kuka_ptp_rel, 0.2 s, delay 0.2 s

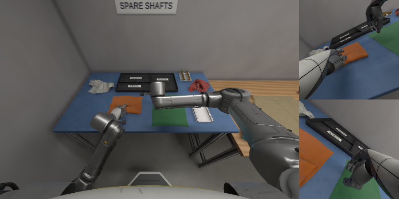R joints 62 35 -80 110 29 -83 93, 627 -26 74, 0 0 -100, 100 -1 0, 26, tips 15 30 134, 25 72 135, 6 72 135, -11 72 132. L joints -1 14 -27 134 -4 -88 39, 479 170 37, 7 -18 -98, -99 -9 -6, 36, tips 30 -104 102, 29 -155 105, 5 -159 118, -19 -157 105. Torso joints 832. Base. Head 0 48. Camera 134 0 629, 67 0 -75, 0 -100 0

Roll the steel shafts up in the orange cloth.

R: PTP_REL {A1 0.02, A2 0.08, A3 0.05, A4 0.12, A5 0.04, A6 -0.03, A7 0.00}
R: GRIP(26.3)
L: PTP_REL {A1 1.77, A2 -0.29, A3 1.26, A4 -1.29, A5 2.89, A6 1.90, A7 5.48}
L: GRIP(38.5)
L: SET_middle({middle_x 0.0, middle_y 2.0, middle_z 1.8})
